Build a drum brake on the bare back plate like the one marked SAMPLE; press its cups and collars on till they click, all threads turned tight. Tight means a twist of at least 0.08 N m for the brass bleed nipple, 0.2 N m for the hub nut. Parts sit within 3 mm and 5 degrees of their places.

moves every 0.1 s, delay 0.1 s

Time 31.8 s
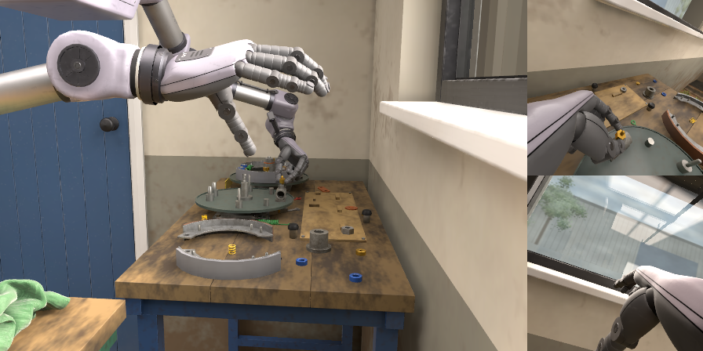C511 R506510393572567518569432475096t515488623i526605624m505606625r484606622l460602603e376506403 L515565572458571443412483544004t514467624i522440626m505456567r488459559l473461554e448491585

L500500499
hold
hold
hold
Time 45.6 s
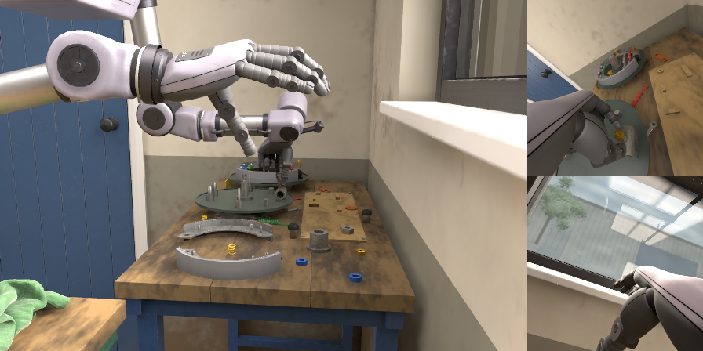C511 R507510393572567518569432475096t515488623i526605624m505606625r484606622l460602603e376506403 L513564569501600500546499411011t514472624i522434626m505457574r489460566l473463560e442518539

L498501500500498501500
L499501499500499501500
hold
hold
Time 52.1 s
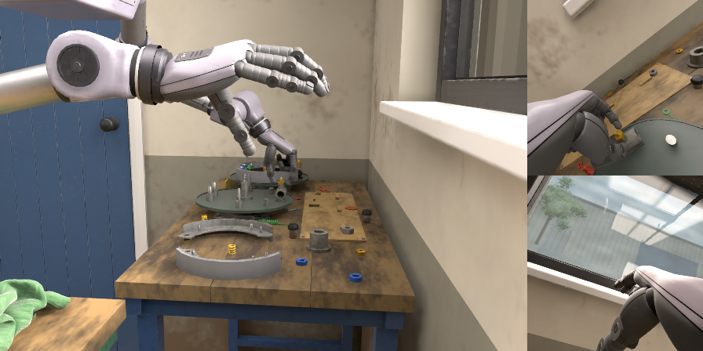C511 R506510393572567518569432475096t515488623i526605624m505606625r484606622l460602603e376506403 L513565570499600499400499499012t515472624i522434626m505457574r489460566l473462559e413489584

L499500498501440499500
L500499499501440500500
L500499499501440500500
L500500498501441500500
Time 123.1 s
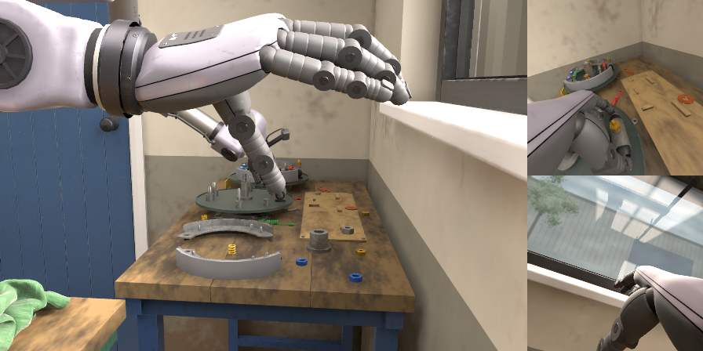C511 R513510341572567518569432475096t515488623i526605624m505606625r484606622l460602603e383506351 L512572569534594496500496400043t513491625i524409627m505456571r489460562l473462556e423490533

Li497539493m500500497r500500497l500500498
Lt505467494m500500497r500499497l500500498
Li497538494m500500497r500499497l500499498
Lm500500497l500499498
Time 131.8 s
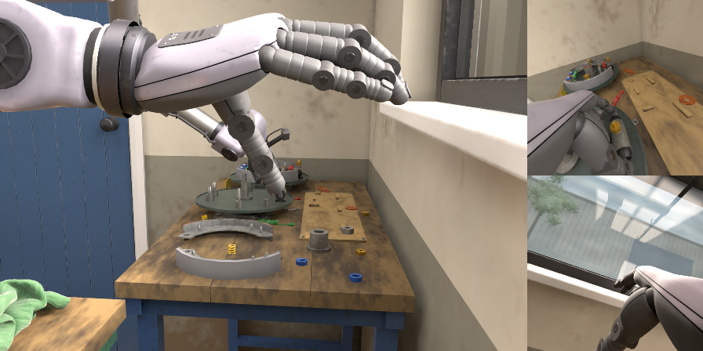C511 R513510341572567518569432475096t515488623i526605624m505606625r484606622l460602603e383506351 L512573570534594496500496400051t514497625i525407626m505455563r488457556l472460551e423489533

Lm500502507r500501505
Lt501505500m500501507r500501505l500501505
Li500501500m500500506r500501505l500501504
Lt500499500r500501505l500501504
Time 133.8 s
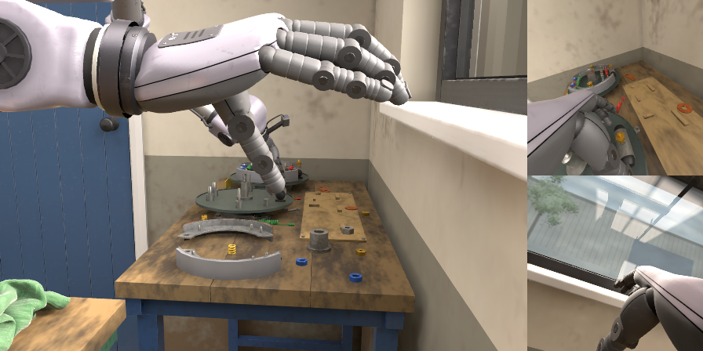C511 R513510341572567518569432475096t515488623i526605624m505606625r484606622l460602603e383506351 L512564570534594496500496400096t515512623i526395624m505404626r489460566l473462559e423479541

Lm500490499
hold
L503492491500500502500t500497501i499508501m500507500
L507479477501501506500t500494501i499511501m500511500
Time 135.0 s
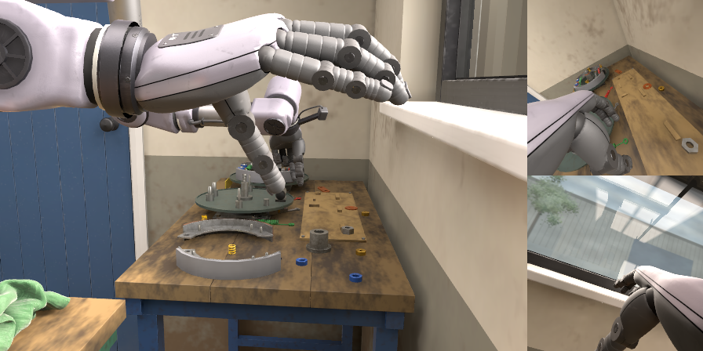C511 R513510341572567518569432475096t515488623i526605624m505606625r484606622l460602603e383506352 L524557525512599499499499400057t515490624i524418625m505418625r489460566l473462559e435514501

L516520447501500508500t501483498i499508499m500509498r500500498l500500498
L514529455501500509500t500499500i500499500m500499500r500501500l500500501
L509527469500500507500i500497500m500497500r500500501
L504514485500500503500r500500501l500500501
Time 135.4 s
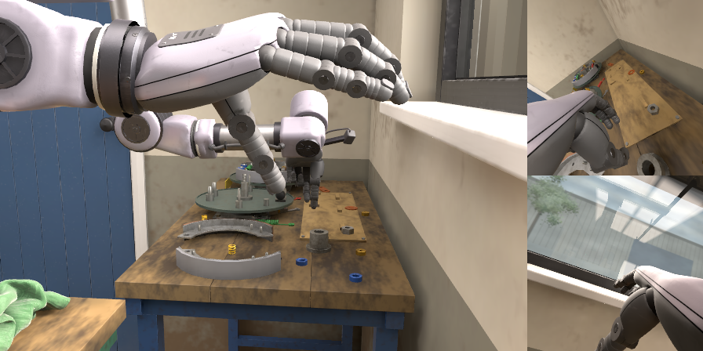C511 R513510341572567518569432475096t515488623i526605624m505606625r484606622l460602603e383506352 L529566506500600500499500400050t515484624i524420625m505420625r489460566l473462559e446520476

hold
hold
Lt500501500
hold
L500500501
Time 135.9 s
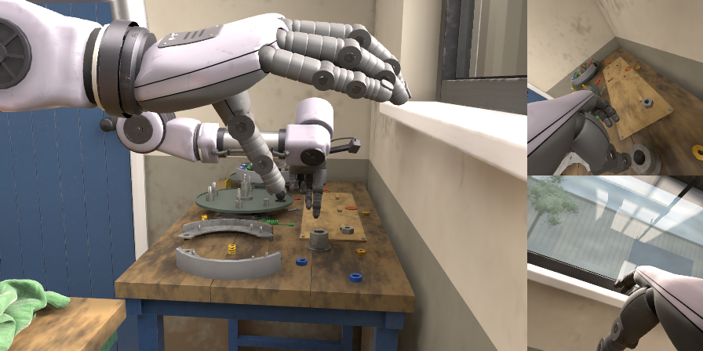C511 R513510341572567518569432475096t515488623i526605624m505606625r484606622l460602603e383506351 L529567505500600500499500400054t515487624i524419625m505419625r489460566l473462559e447520475

hold
L500500501
hold
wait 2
B497501500
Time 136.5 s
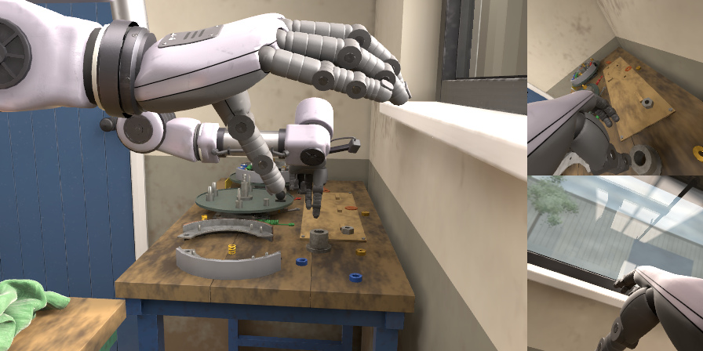C511 R513510341572567518569432475096t515488623i526605624m505606625r484606622l460602603e383506351 L529567506500600500499500400054t515488624i524419625m505419625r489460566l473462559e447520475

B487503500
B473507500
L496501501 B459510500
B448513500
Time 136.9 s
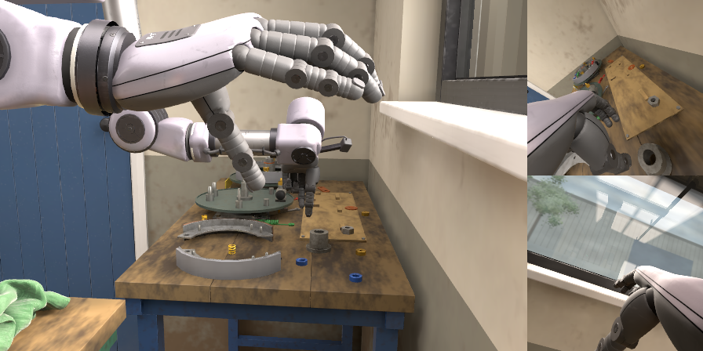C511 R504510344572567518569432475096t515488623i526605624m505606625r484606622l460602603e374506355 L520567509500600500499500400054t515488624i524419625m505419625r489460566l473462559e438520479

B441515500
B439516500
B440516500
B444515500
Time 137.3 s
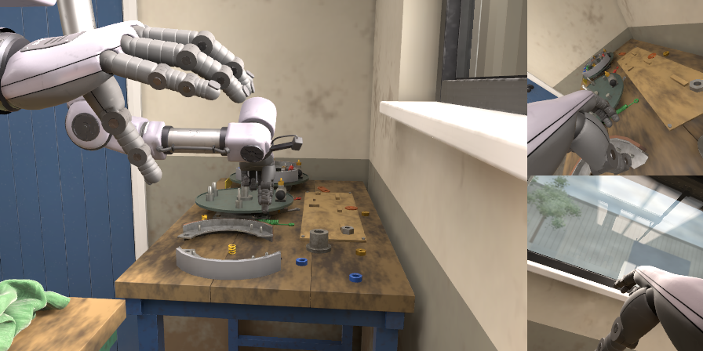C511 R480510354572567518569432475096t515488623i526605624m505606625r484606622l460602603e350506364 L496567518500600500499500400054t515488624i524419625m505419625r489460566l473462559e414520488

B453513500
B464509500
B476506500
hold
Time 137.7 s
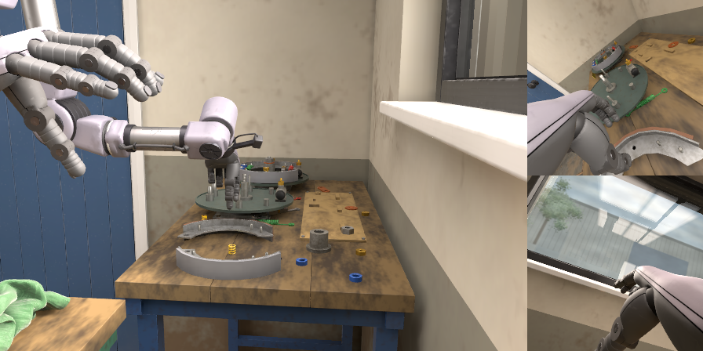C511 R465510360572567518569432475096t515488623i526605624m505606625r484606622l460602603e336506369 L481567524500600500499500400054t515488624i524419625m505419625r489460566l473462559e400520493

hold
hold
hold
hold
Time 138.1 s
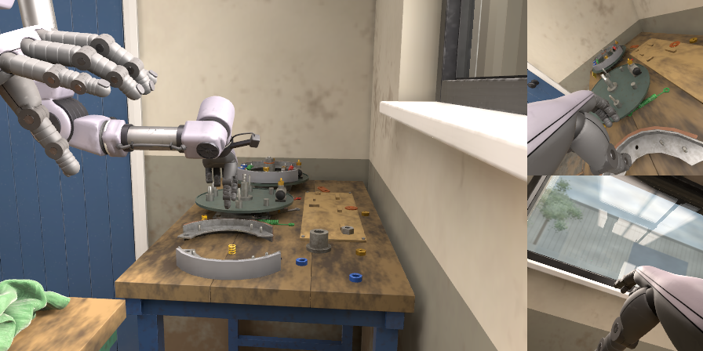C511 R464510360572567518569432475096t515488623i526605624m505606625r484606622l460602603e334506370 L480567524500600500499500400054t515488624i524419625m505419625r489460566l473462559e398520494

hold
hold
hold
L501522499
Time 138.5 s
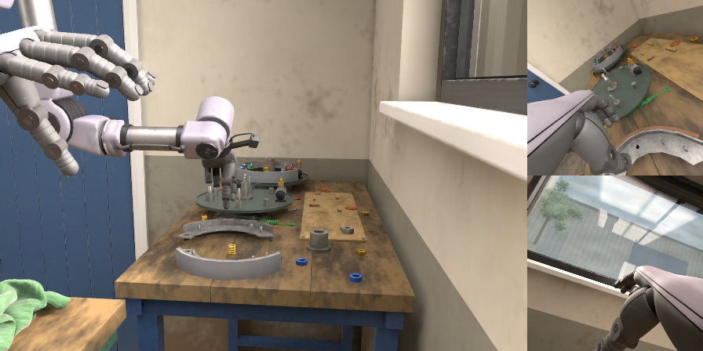C511 R464510360572567518569432475096t515488623i526605624m505606625r484606622l460602603e334506370 L480567524500600500499500400054t515488624i524419625m505419625r489460566l473462559e398520494

L502542498
L501542498
L501527499
L500513500
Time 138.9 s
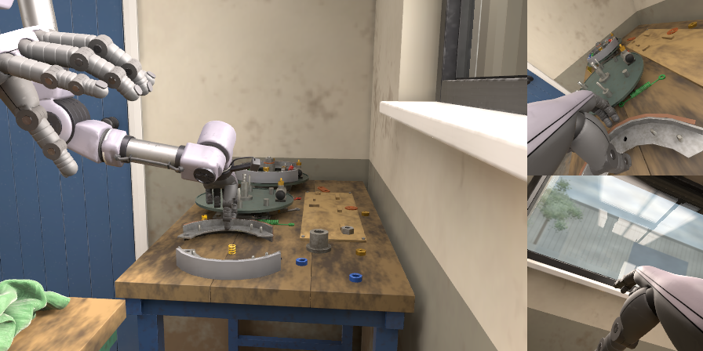C511 R464510360572567518569432475096t515488623i526605624m505606625r484606622l460602603e334506370 L481582524500600500499500400054t515488624i524419625m505419625r489460566l473462559e400520492

L500504500
hold
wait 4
L501500500
hold
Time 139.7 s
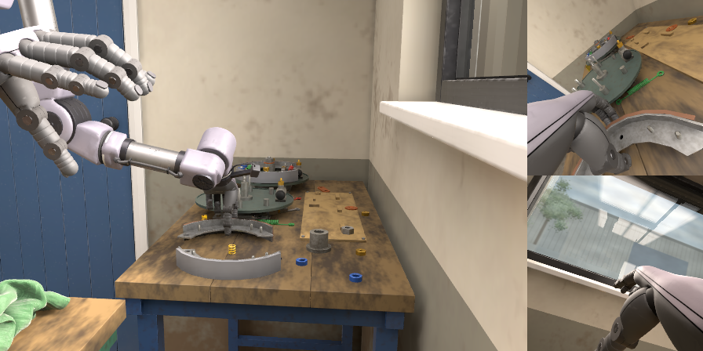C511 R464510360572567518569432475096t515488623i526605624m505606625r484606622l460602603e334506370 L481583524500600500499500400054t515488624i524419625m505419625r489460566l473462559e400520492

hold
hold
Lt500498500i500502500m500501500
Lt500495500i500505500m500504500
Lt500495500
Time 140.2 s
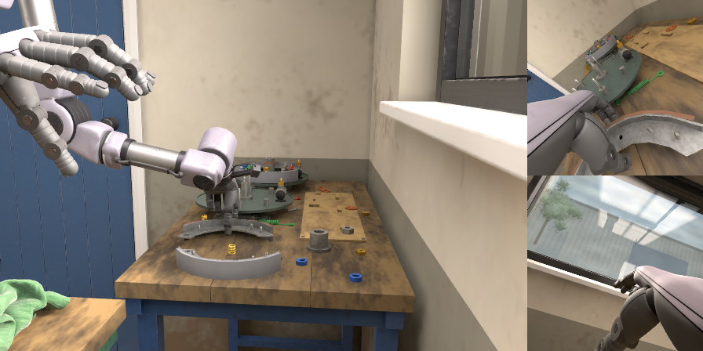C511 R464510360572567518569432475096t515488623i526605624m505606625r484606622l460602603e334506370 L481583524500600500499500400050t515486624i523421625m505420625r489460566l473462559e400520492

Lt500495500i500505500m500504500
Lt500496500i500504500m500504500
Lt500496500i500504500m500504500
Lt500496500i500504500m500504500
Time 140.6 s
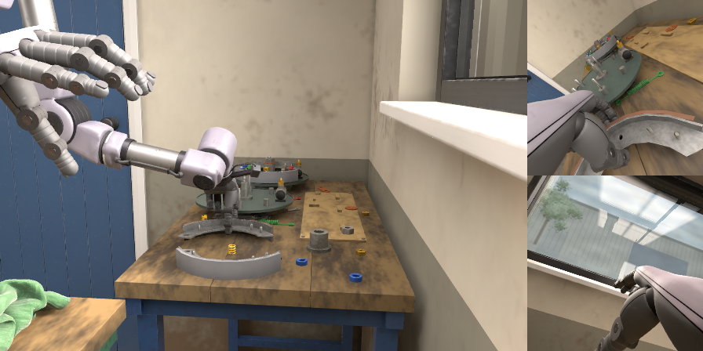C511 R464510360572567518569432475096t515488623i526605624m505606625r484606622l460602603e334506370 L481583524500600500499500400041t515481624i523426625m505425625r489460566l473462559e400520492

Lt500501500i500504501m500504501
Li500499501m500504501
Lt500499500i500501500m500499500
Lt501485497i499507498m500505498r500500499l500500499
Lt502473493i499513497m500511496r500500497l500500497
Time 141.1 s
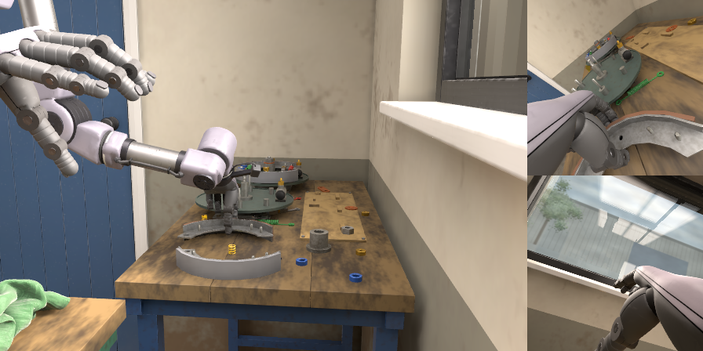C511 R464510360572567518569432475096t515488623i526605624m505606625r484606622l460602603e334506370 L481583524500600500499500400038t515481625i523428626m505428625r489460566l473462559e400520492

L500497500t503465488i499517495m500516494
L500484501t504467489i499517495r500500497l500500498
L501469503t504467489i498519495m500517494r500500497l500500498
L503453513r500500497l500500498
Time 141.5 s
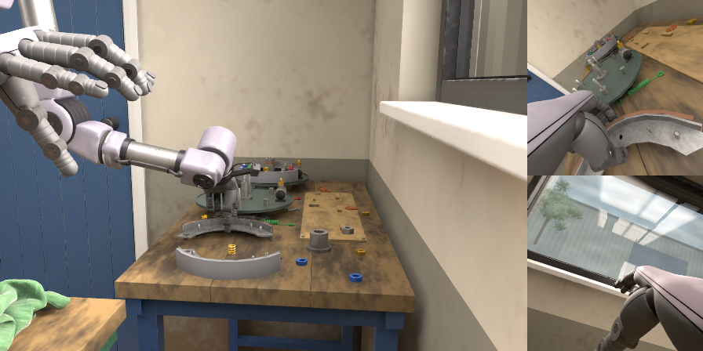C511 R464510360572567518569432475096t515488623i526605624m505606625r484606622l460602603e334506370 L481579524500600500499500400034t514478624i523429625m505429625r489460562l473462556e399520493

L504444524t504466488m500516494r500500497l500500498
L504446538
L506453548r500499497l500499498
L507464556500501501500
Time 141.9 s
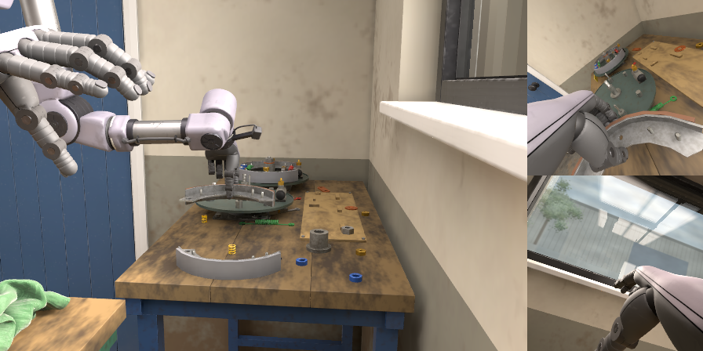C511 R464510360572567518569432476096t515488623i526605624m505606625r484606622l460602603e334506370 L482559535500600500499500400034t514478624i523430626m505430625r489460559l473462554e400517508

L507471560
L507479563t505466488r500499499l500499498
L507486566
L508493565
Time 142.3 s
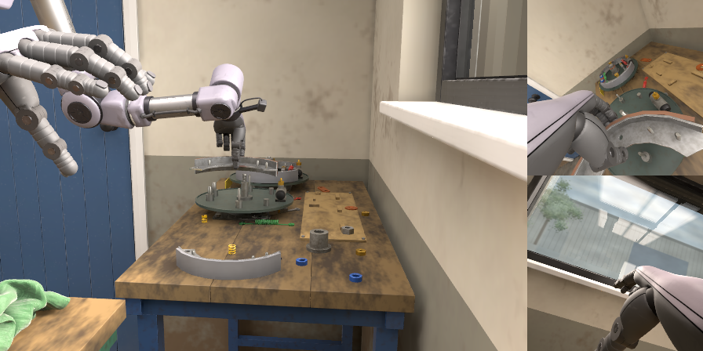C511 R464510360572567519569432475096t515488623i526605624m505606625r484606622l460602603e334506370 L485549560499600500498500400034t514478624i523430626m505430625r488458557l472461552e403506534

L508499565500501500500r500499499l500499500
L508508564
L507518559
L505530543
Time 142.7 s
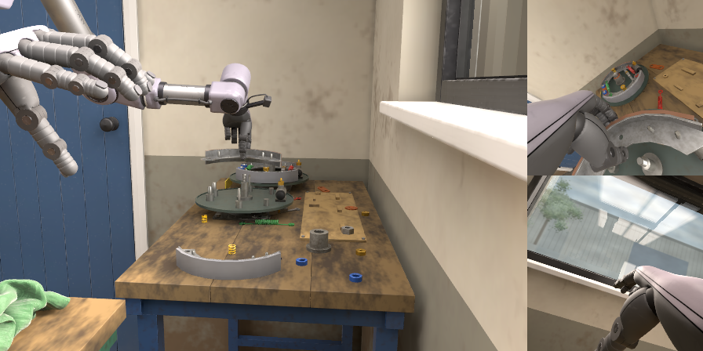C511 R464510360572567519569432475096t515488623i526605624m505606625r484606622l460602603e334506370 L488549584499600499497499400034t515478624i523430626m505430625r488457556l472460551e406498544

L503537527
L501526511501501499500
L501511503
hold
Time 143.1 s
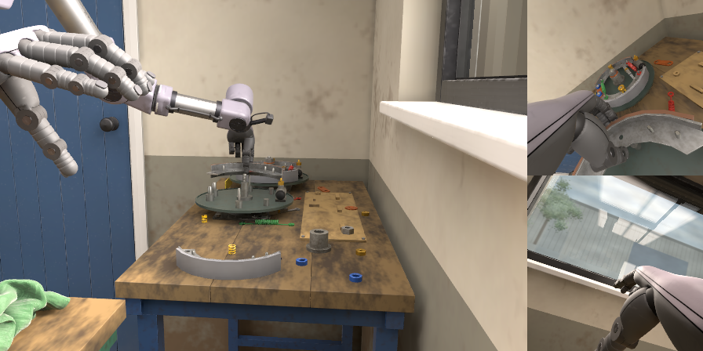C511 R464510360572567518569432475096t515488623i526605624m505606625r484606622l460602603e334506370 L489562597499600499497499400034t515478624i523430626m505430625r488457556l472460551e413499541

L501499499
hold
L501501500500501500500
L502503501
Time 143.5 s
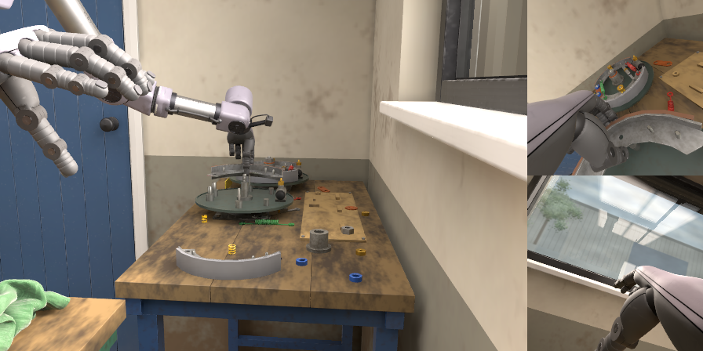C511 R464510360572567518569432475096t515488623i526605624m505606625r484606622l460602603e334506370 L489562597500600500496500400034t515478624i523430626m505430625r488457556l472460551e413499541

L502504501499502500500
L501504501
L501503501
L501503501
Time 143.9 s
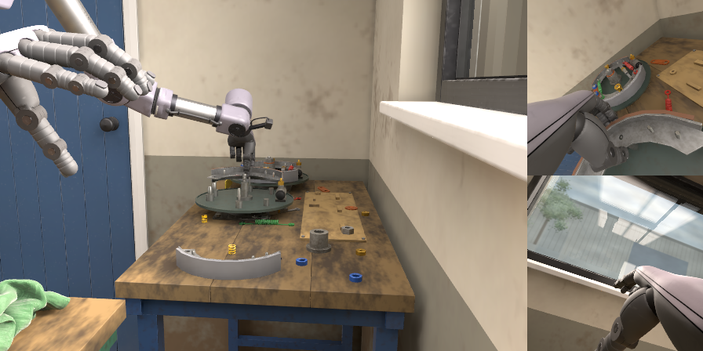C511 R464510360572567518569432475096t515488623i526605624m505606625r484606622l460602603e334506370 L490565597500600499494499400034t515478624i523430626m505430625r488457556l472460551e414500540

L501504500
L500504500
L500504500
L501504501
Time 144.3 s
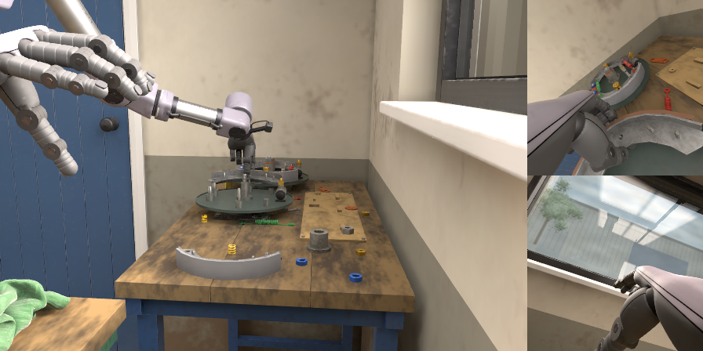C511 R464510360572567518569432475096t515488623i526605624m505606625r484606622l460602603e334506370 L490567597500600499494499400034t515478624i523430626m505430625r488457556l472460551e415500539

L501504501
L500504501
L500504500
L501503500
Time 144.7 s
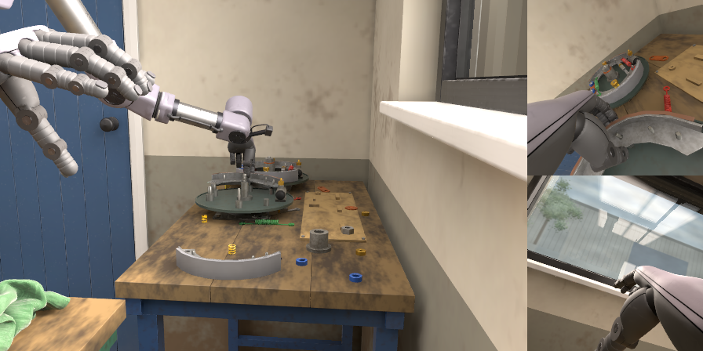C511 R464510360572567518569432475096t515488623i526605624m505606625r484606622l460602603e334506370 L490569597500600499494499400034t515478624i523430626m505430625r488457556l472460551e416501538

L501504500
L501504501
L501504501
L500503500
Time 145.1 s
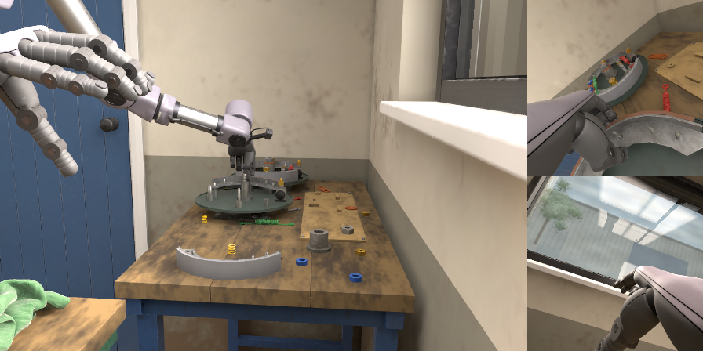C511 R464510360572567518569432475096t515488623i526605624m505606625r484606622l460602603e334506370 L490572597500600499494499400034t515478624i523430626m505430625r488457556l472460551e417501536

L500502500
hold
hold
L500498500
hold
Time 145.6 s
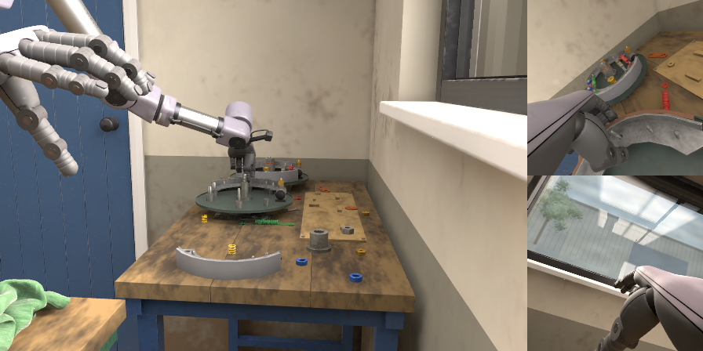C511 R464510360572567518569432475096t515488623i526605624m505606625r484606622l460602603e334506370 L490572597500600499494499400034t515478624i523430626m505430625r488457556l472460551e417501536

hold
hold
L501500501t503470491i499516496m500513496
L501501501t501487498i500507499m500505499
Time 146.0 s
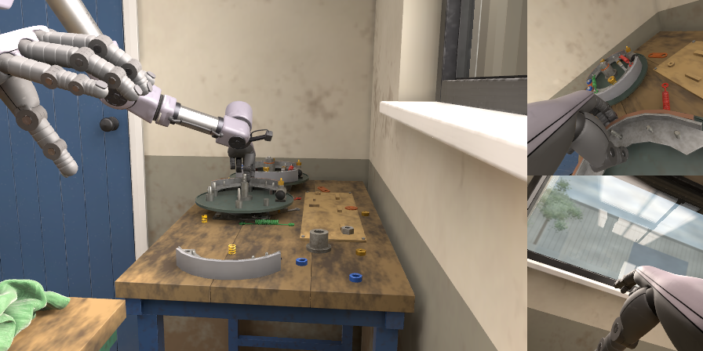C511 R464510360572567518569432475096t515488623i526605624m505606625r484606622l460602603e334506370 L490572597500600499494499400034t515478624i523430626m505430625r488457556l472460551e418501536

L501501500t501500500i500499500m500499500
Lt501500500
Lt500500499i500499500m500499500
Li500499500m500499500
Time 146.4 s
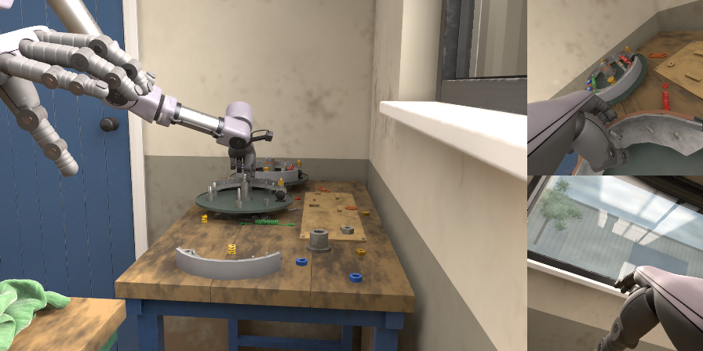C511 R464510360572567518569432475096t515488623i526605624m505606625r484606622l460602603e334506370 L490572597500600499494499400038t515481625i523428626m505428625r488457556l472460551e418501536

Lt500501500i500498500m500498500
Lt501505500i501494500m500494500r500501502l500501502
Lt501508500i501492500m500492500r500501505l500501504
Lm500493500r500501505l500501504
Lt500503500r500501506l500501504
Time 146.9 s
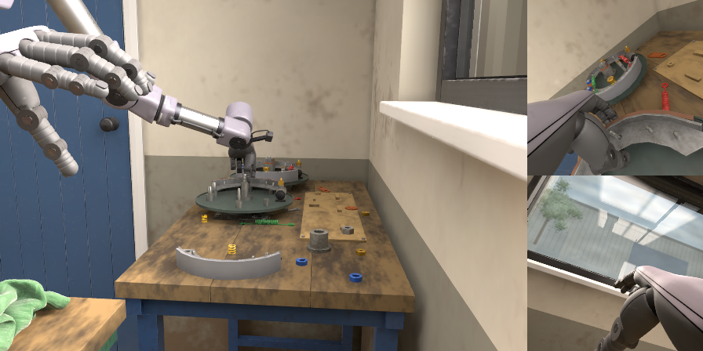C511 R464510360572567518569432475096t515488623i526605624m505606625r484606622l460602603e334506370 L490573597500600499494499400051t515487624i523421626m505421625r488458559l472461554e418501536

Lr500501505l500501504
Lr500501504l500501503
Ll500501502
hold
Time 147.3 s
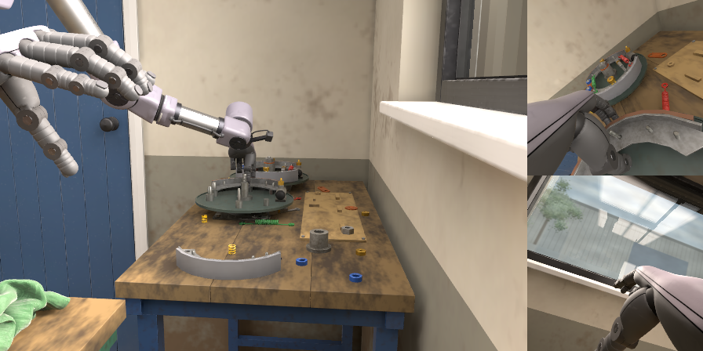C511 R464510360572567518569432475096t515488623i526605624m505606625r484606622l460602603e334506370 L490572597500600499494499400055t515489624i524419626m505418625r489460565l473462559e418501536

Lr500500501
L500499500t500499500
L500489499500502500500
L499477498500505500500
L499473493500515501500
L499477486500525501500
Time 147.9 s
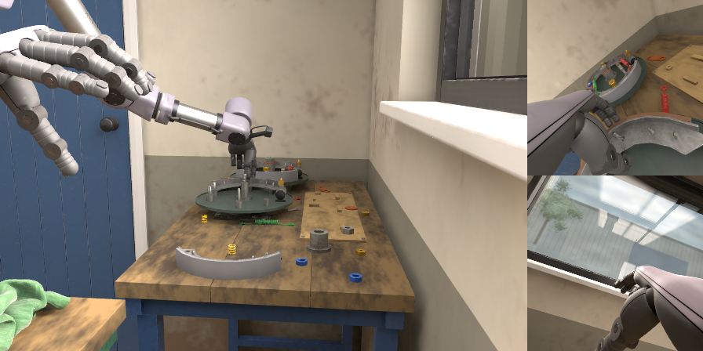C511 R464510360572567518569432475096t515488623i526605624m505606625r484606622l460602603e334506370 L490566596500600500489500401054t515488624i524419626m505418625r489460566l473462559e411500541

L498481476500531500500
L498484470499532500500
L498485464499532500500
L498486458499533500500
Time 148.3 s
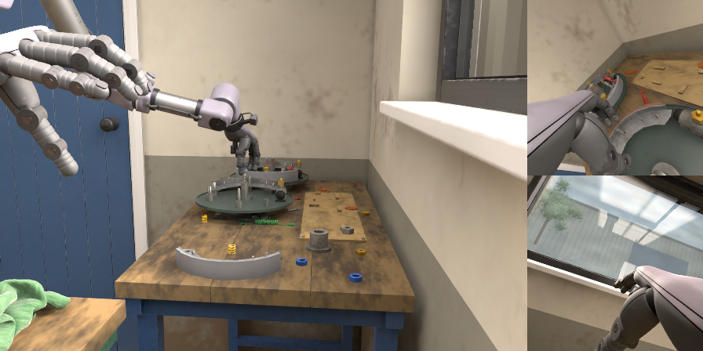C511 R464510360572567518569432475096t515488623i526605624m505606625r484606622l460602603e334506370 L489559588499600500454500411054t515488624i524419626m505418625r489460566l473462559e399496548

L497488453499533500500
L497490448499533500500
L497491445499532500500
L497492441499533499500
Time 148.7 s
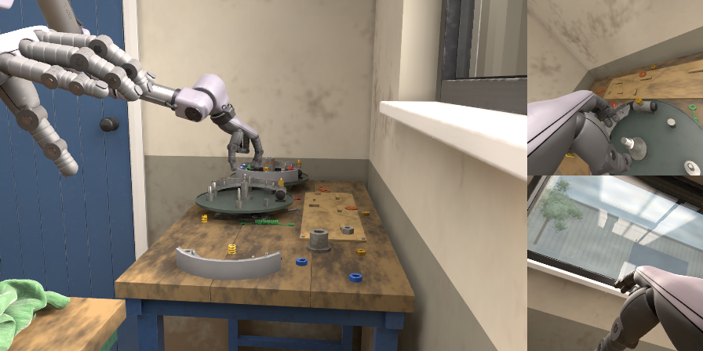C511 R464510360572567518569432475096t515488623i526605624m505606625r484606622l460602603e334506370 L488554566499600501416499446054t515488624i524419626m505418625r489460566l473462559e386488555

L497494438499533500500
L497496437499532500500
L497497434499533500500
L496498434499533500500
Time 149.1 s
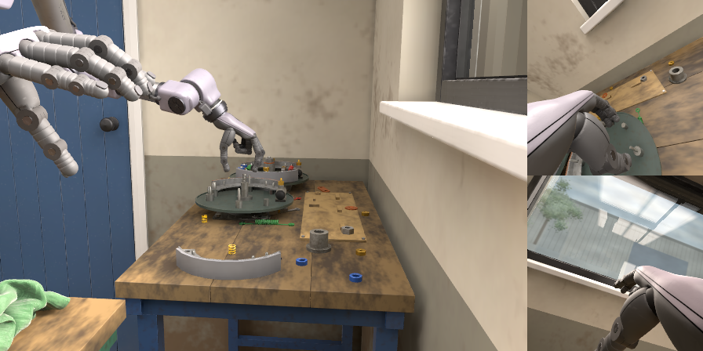C511 R464510360572567518569432475096t515488623i526605624m505606625r484606622l460602603e334506370 L486551541499600501401499490054t515488624i524419626m505418625r489460566l473462559e382493550

L497500434499533500500
L497501433499533500500
L498503435499532500500
L498504436499532500500
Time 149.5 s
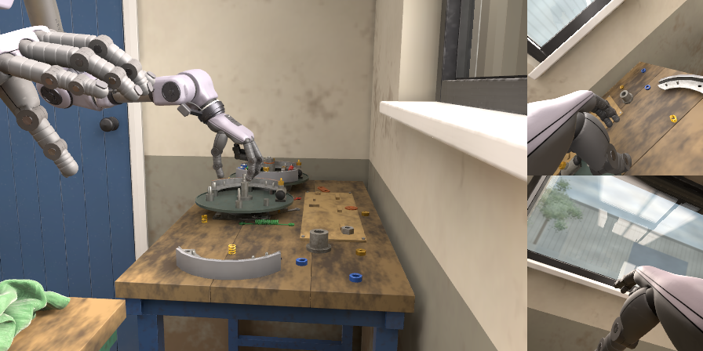C511 R464510360572567518569432475096t515488623i526605624m505606625r484606622l460602603e334506370 L485551514500600501406499535054t515488624i524419626m505418625r489460566l473462559e383506534

L498506436499533500500
L497507439499533500500
L497508443499533500500
L498510448499533501500
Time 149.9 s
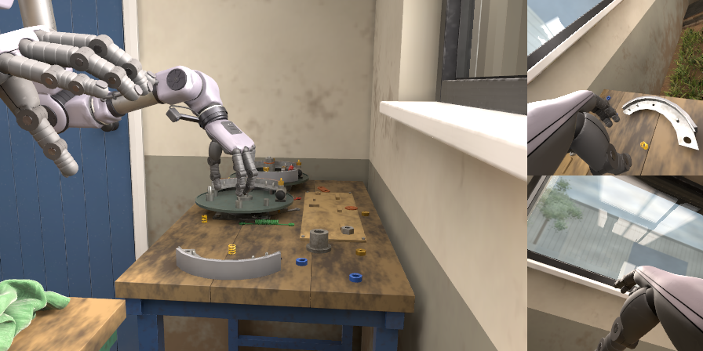C511 R464510360572567518569432475096t515488623i526605624m505606625r484606622l460602603e334506370 L483554492500600501428500569054t515488624i524419626m505418625r489460566l473462559e388515516

L499512453500532501500
L499513456500532500500
L498514463500532500500
L498516469499533501500
